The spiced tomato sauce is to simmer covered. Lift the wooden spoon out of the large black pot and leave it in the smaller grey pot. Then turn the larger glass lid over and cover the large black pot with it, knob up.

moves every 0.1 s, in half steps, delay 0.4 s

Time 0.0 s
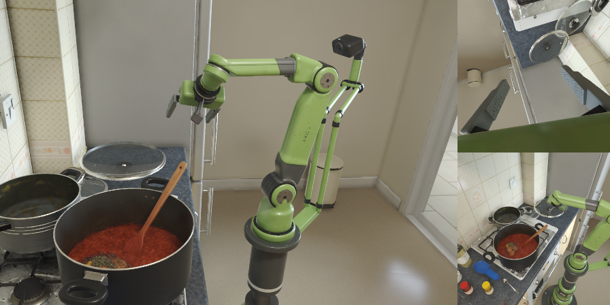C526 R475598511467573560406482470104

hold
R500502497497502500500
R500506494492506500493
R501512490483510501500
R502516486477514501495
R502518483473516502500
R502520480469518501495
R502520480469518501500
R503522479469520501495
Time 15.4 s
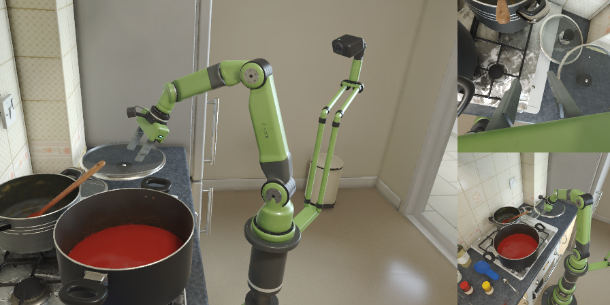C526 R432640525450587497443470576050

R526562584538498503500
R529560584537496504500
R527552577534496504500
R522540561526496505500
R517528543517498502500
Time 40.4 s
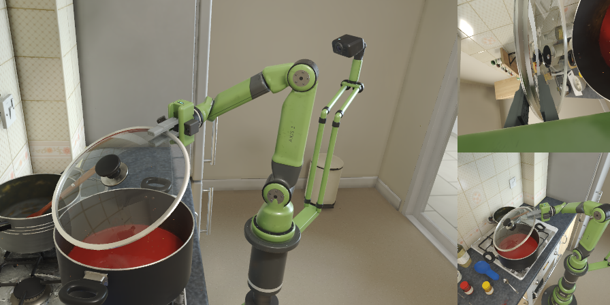C526 R457593453447507416504600505016

hold
hold
hold
hold
hold
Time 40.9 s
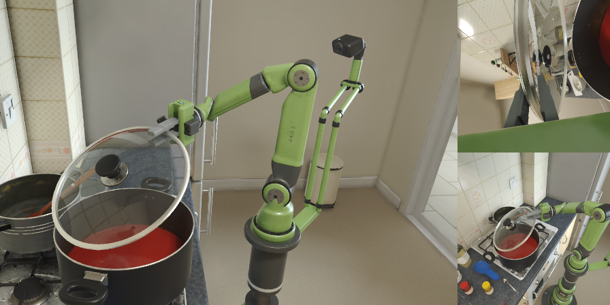C526 R457593453447507416504600505016

hold
hold
hold
hold
hold
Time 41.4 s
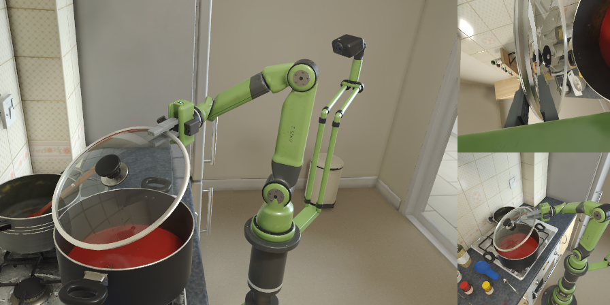C526 R457593453447507416504600505016

hold
hold
hold
hold
hold
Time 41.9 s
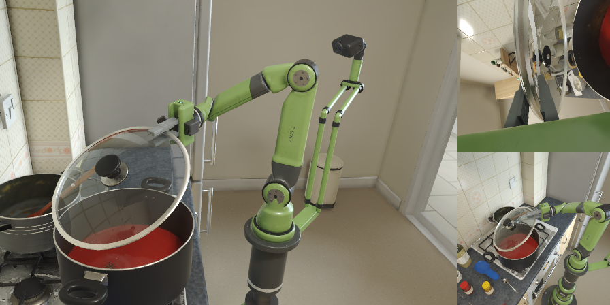C526 R457593453447507416504600505016

hold
hold
hold
hold
hold
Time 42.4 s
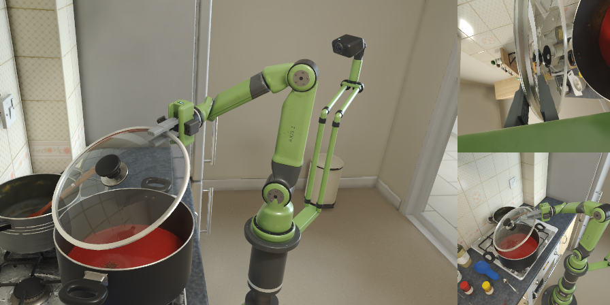C526 R457593453447507416504600505016

hold
hold
hold
hold
hold
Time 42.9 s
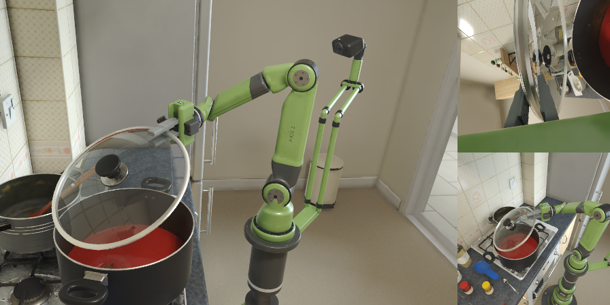C526 R457593453447507416504600505016

R497504494
R497514489
R495522487493498505500
R495524487
R495522490
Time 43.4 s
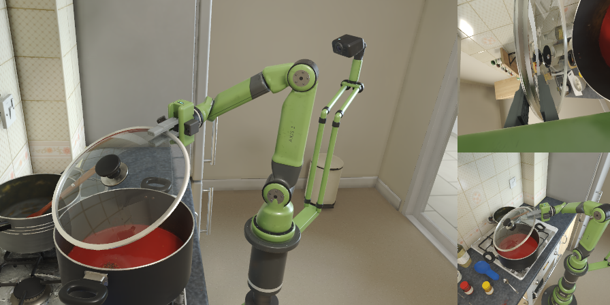C526 R457593453447507416504600505016

R498514493
R500510497
R499506499
R499502499
hold
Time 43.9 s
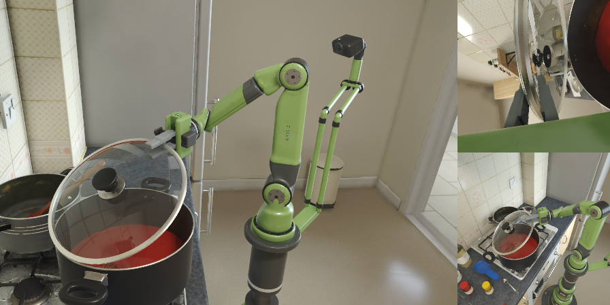C526 R456599450447506415503600505016

hold
hold
hold
hold
hold
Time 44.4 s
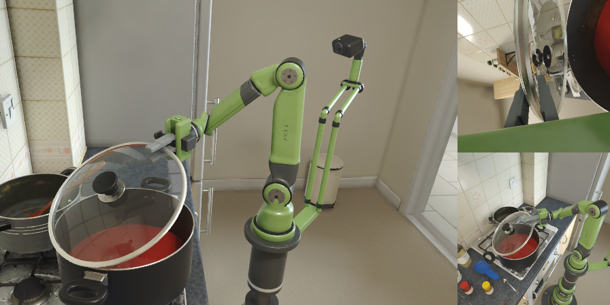C526 R456602451447505415503600504016

hold
hold
hold
hold
hold
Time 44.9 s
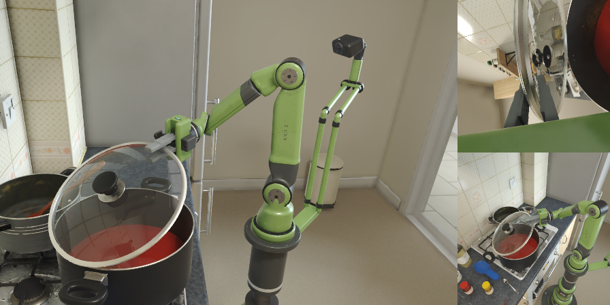C526 R456602451447505415503600504016

hold
hold
hold
hold
hold
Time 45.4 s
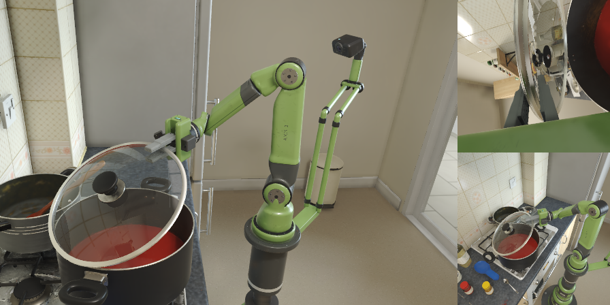C526 R456602451447505415503600504016

hold
hold
hold
hold
hold
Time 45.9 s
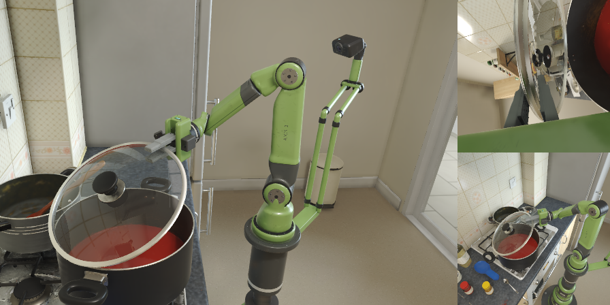C526 R456602451447505415503600504016

hold
hold
hold
hold
hold
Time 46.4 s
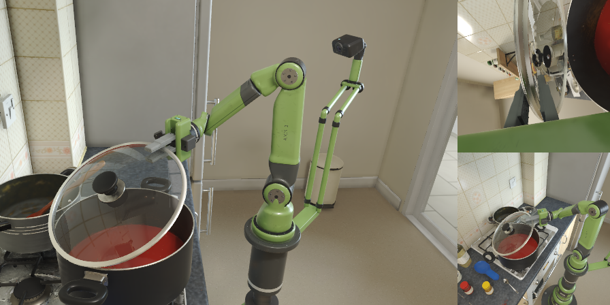C526 R456602451447505415503600504016

hold
hold
hold
hold
hold
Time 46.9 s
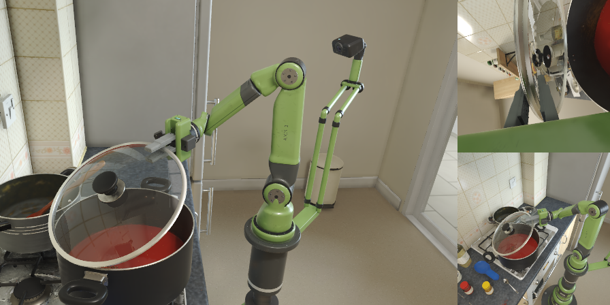C526 R456602451447505415503600504016

hold
hold
hold
hold
hold
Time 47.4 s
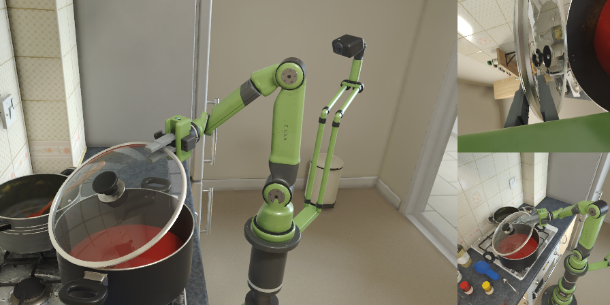C526 R456602451447505415503600504016

hold
hold
hold
hold
hold
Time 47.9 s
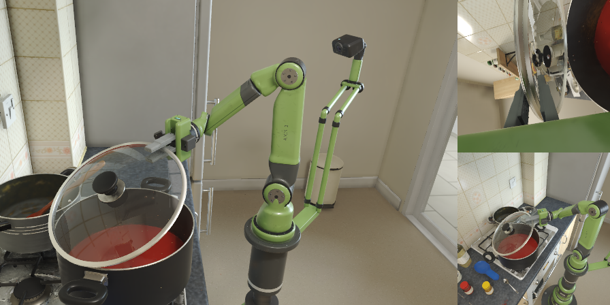C526 R456602451447505415503600504016

hold
hold
hold
hold
hold
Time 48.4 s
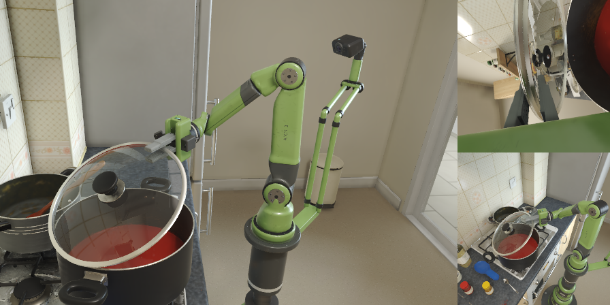C526 R456602451447505415503600504016

hold
hold
hold
hold
hold
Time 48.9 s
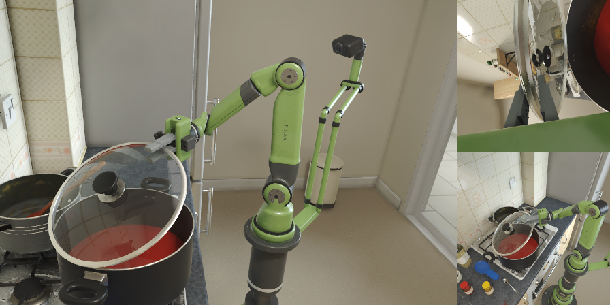C526 R456602451447505415503600504016

hold
R500494497499500501512
R500490500499500501520
R500490503500500500500
R502498504504500498519
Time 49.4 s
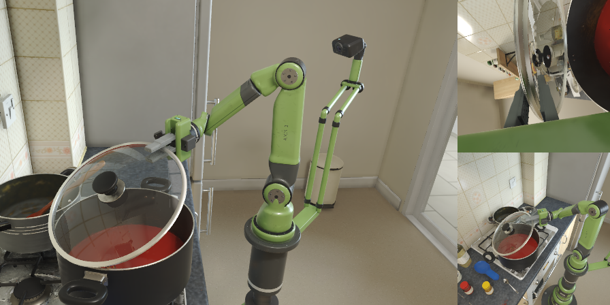C526 R456602451447505415503600504016

R503506503510500495500
R503512503514500491510
R504518504518500487500
R503526506522500485511
R504530504526500483500
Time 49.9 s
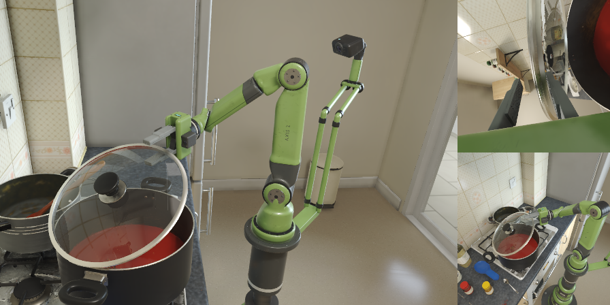C526 R456600451447508415504600507044

R503534503528502482511
R502534504528502482500
R502536504529500483509
R502538504529500483500
R502538504528500482506
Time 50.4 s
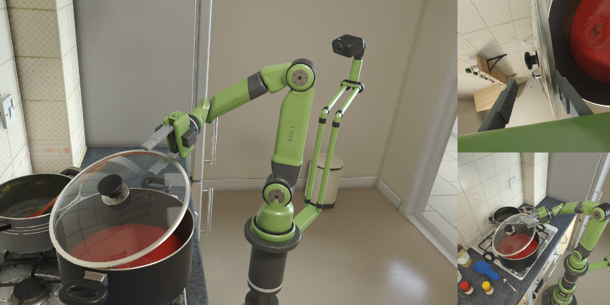C526 R457607452450530419516595526067

R502536504528500482500
R504536504526500483503
R504532504521500486500
R503526506517500491500
R503518506512500492500
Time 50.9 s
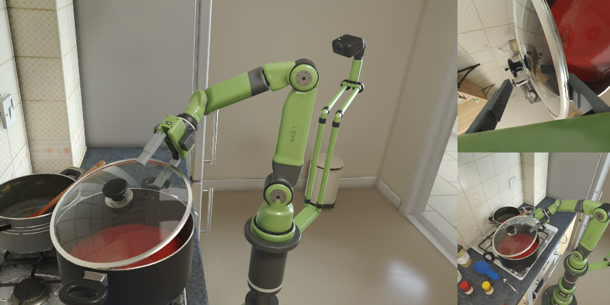C526 R458616453457557430531582548089

R502512504508500494500
R500506503506500497500
hold
hold
hold
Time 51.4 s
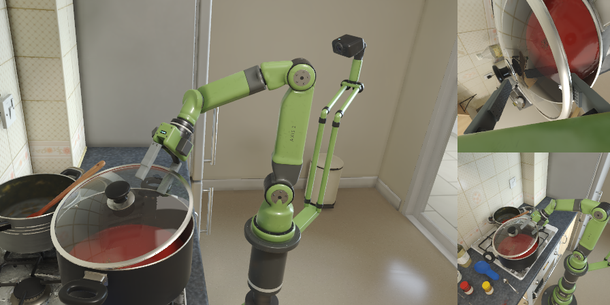C526 R459623454462571440538571560093

hold
hold
hold
hold
hold
